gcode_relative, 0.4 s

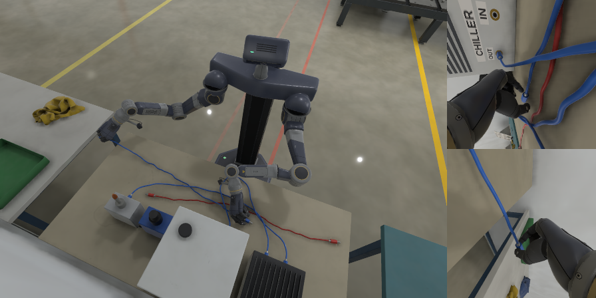R 470 -706 78, 13 -73 -67, 98 17 0, 4, tips 15 34 124, 15 60 126, 7 45 62, -10 43 56, -22 42 51. L 570 151 16, 8 73 -68, -99 11 -1, 17, tips 15 -25 125, 15 -70 126, 6 -44 74, -10 -40 66, -21 -39 59. Base. Camera 945 148 1058, -55 -19 -81, -37 93 4

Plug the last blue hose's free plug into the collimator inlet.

T1 G91 G1 X0.0 Y0.0 Z0.0 A0.0 B0.0 C0.0 S0.0
T2 G91 G1 X0.0 Y-0.1 Z-5.0 A0.7 B0.0 C0.0 S15.3
T2 M100 (thumb) 1.1 -0.9 -0.1
T2 M100 (index) -0.2 1.1 0.0
